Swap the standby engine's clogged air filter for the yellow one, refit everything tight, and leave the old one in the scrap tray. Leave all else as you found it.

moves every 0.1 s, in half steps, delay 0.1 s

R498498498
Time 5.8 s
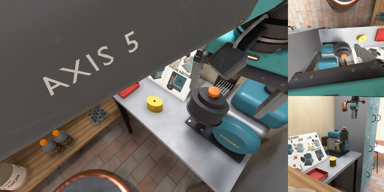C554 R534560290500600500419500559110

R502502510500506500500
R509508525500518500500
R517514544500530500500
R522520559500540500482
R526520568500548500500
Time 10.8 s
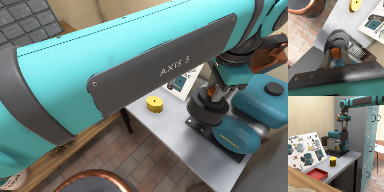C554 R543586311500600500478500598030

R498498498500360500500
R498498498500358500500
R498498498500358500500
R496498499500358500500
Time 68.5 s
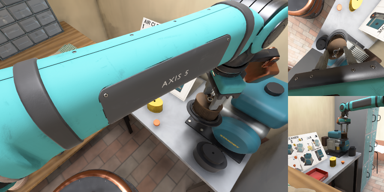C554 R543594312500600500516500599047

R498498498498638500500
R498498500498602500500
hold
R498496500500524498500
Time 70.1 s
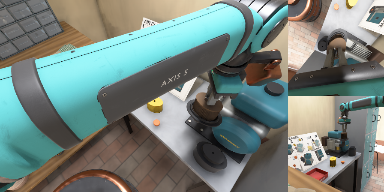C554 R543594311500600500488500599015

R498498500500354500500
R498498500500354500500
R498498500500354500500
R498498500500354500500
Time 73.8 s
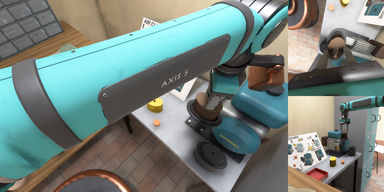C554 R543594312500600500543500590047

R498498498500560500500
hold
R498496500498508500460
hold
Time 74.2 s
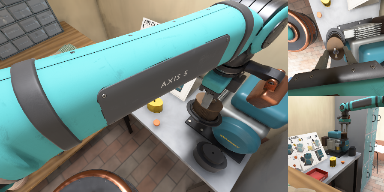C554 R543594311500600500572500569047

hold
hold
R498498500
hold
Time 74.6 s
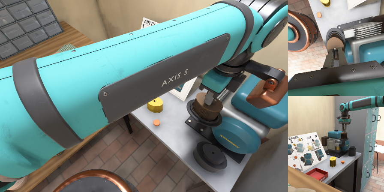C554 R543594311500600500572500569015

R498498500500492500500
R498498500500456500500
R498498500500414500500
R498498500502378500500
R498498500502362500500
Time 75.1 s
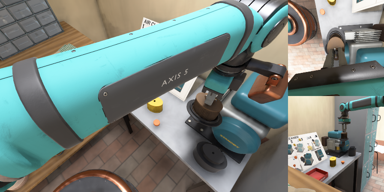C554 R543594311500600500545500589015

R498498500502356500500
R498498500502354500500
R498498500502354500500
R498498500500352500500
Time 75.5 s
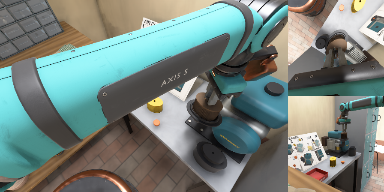C554 R543594311500600500470500595015

R498498500500352500500
R498498500500352500500
R498498500500354502500
R498498500500354502500
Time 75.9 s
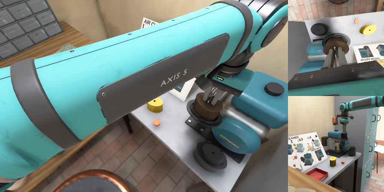C554 R543594311500600500411500546015

R498498500500354502500
R498498500500352502500
R498498500500352502500
R498498500500360502500
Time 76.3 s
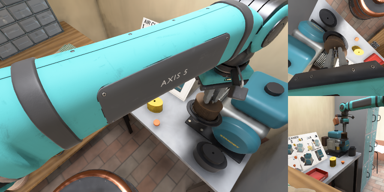C554 R543594311500600500405500470015

R498498500500396500500
hold
hold
hold
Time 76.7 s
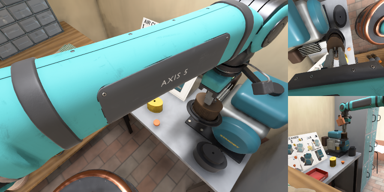C554 R543594311500600500427500432015

hold
hold
R498498500500500500532
hold
hold
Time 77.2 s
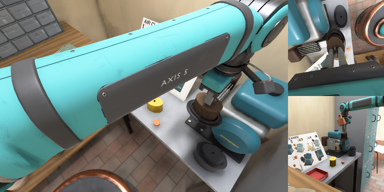C554 R543594312500600500428500431034

hold
R496496499500506500500
R496496499500544500500
R496498499500586500500
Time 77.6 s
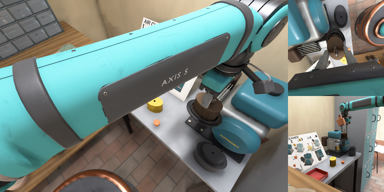C554 R543594312500600500427500432047

R498498498500622500500
R498498500502638500500
R498498500502644500500
R498496500500644498500
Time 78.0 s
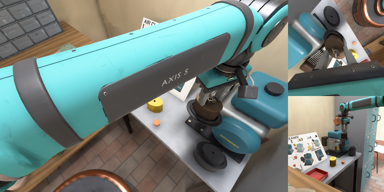C554 R543594312500600500401500486047

R498496498500646500500
R498498498500646500500
R498498498500646500500
R498498498500646498500
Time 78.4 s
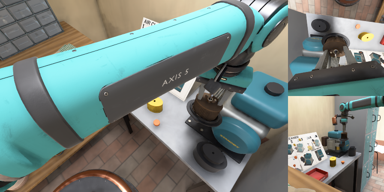C554 R543594312499600500420499560047

R498496498500646498500
R498496500500646498500
R498496500500646500500
R498498500500646500500
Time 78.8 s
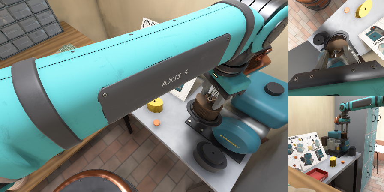C554 R543593311500600500486500599047

R498498498500646500500
R496498499500638500500
R496498499500602500500
R498498500498560500500
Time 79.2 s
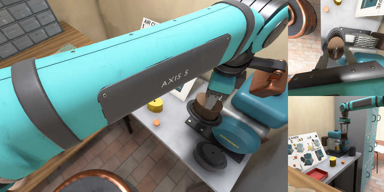C554 R543593311500600501559500581047

R498498500
R498498500498508500460
hold
hold
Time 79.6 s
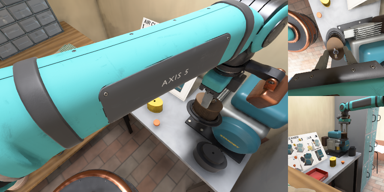C554 R543594312500600500572500569032

hold
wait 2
R498496498500492500500
R498496498500456500500
R498496500500412500500
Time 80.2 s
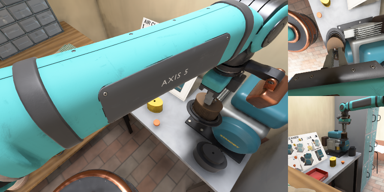C554 R543594312500600500571500570015

R498496500502378500500
R498496500502360500500
R498496500502354500500
R498496500500352500500
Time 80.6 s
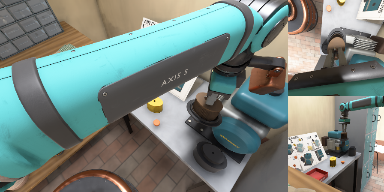C554 R543594311500600500517500599015

R498496500500352500500
R498496500500352500500
R498496500502352500500
R498496500502352500500
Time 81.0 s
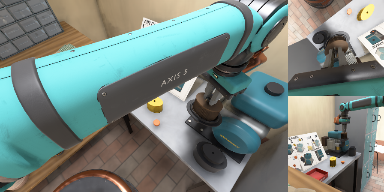C554 R543594311500600500441500581015

R498496500500352500500
R498496500500352500500
R498496500500352502500
R498496500500352502500
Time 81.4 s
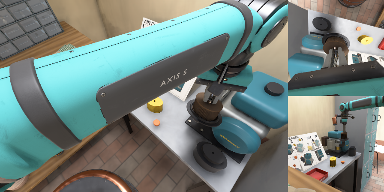C554 R543594311500600500401500515015

R498496500500352502500
R498496500500352500500
R496496501500352500500
R496496501500352500500
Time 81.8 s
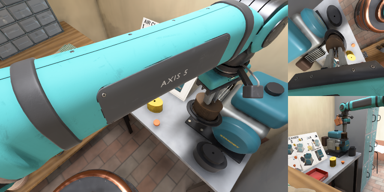C554 R543593311500600500420500440015

R496496501500352500500
R498496500500360500500
R498494500498396500500
R498492500
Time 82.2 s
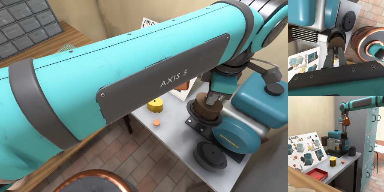C554 R543593311500600501485501401015

R498492498498474500500
hold
hold
hold
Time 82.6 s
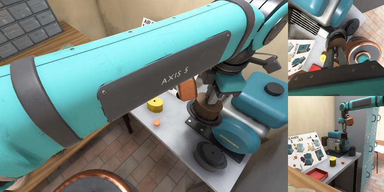C554 R543593311500600500503500400015

R498496500
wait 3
R496478499
R496458499
R496428501502504500500
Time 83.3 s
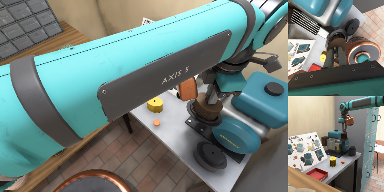C554 R543591312500600500503500400015

R493408506500510500500
R478400525500522500500
R460408547500534500500
R437436574500542500500
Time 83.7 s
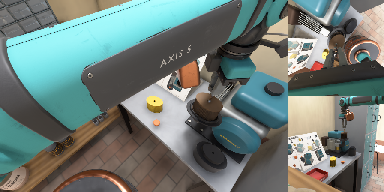C554 R542578313500600500497500400015

R422466591500548500500
R413500603500550500500
R411526606502552500500
R413548605502552500500
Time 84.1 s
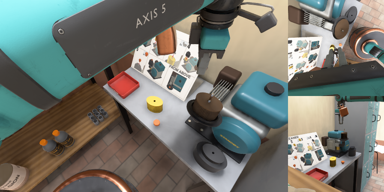C554 R531573327500600499472499404015

R416566601502552502500
R421580595502552502500
R426592588502552502500
R431600581502552500500
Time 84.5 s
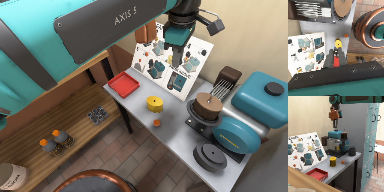C554 R518583342500600499446500416015

R437608574502552500500
R442618567502552500500
R449624561502552502500
R454630554502552502500
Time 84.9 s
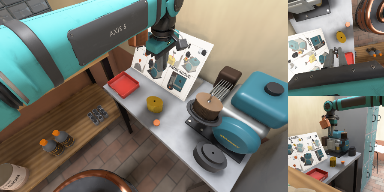C554 R508600354500600499425500434015

R458632547502552500500
R465636540502552500500
R470640533500552500500
R477642527500552500500
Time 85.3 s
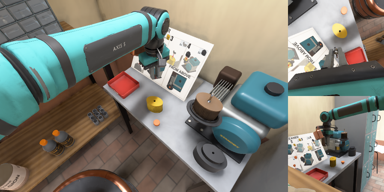C554 R502621361500600500409500458015

R480642520500552500500
R485638515502550500500
R489630508502546500500
R493608504502538500500
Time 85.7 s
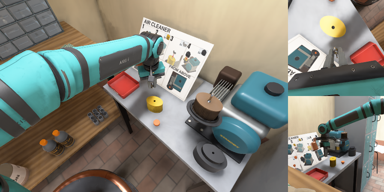C554 R499643365500600499401500484015

R496582501502528500500
R498548498
hold
R500508498500502500500
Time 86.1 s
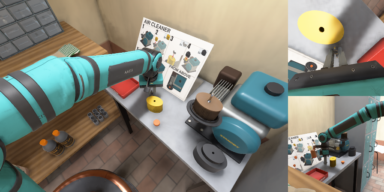C554 R499656365500600500400500499015

hold
hold
hold
hold
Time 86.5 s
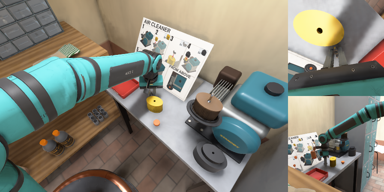C554 R499657365500600500400500500015

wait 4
R500506498
R500516498
R500522498
R500522500
hold
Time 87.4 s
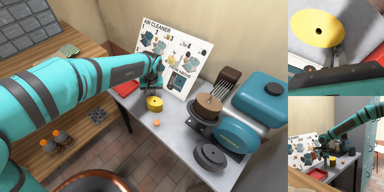C554 R499659365500600500400500500015

hold
R500500498
hold
hold
R500498498500502500517
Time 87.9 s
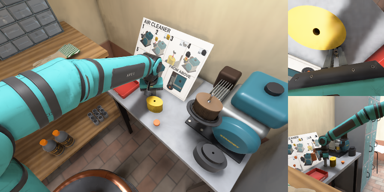C554 R499661365500600500400500500015

hold
hold
hold
R500488498
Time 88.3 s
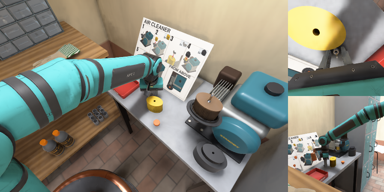C554 R499661365500600500400500500032

R500470498
R500440498506504499500
R499406494514510499500
R499380486522518498500
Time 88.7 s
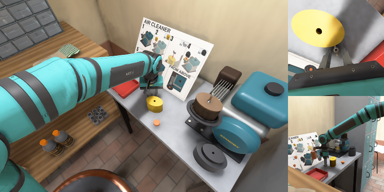C554 R499654365500600502400500502032

R498366470528524498500
R499362455532528496505
R502364438534528495500
R504368428535528493517
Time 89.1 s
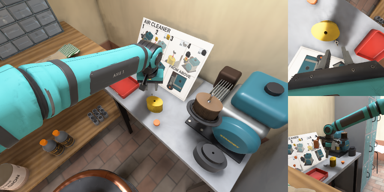C554 R499633360503598518401500516037

R510372416535528491500
R512378408535530491515
R519384400535530489500
R524390397532530487514
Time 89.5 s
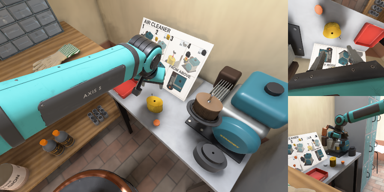C554 R501614346511593535405500531067

R532396394532530485500
R539402390531530483515
R548406386531530483500
R559412386529530482510
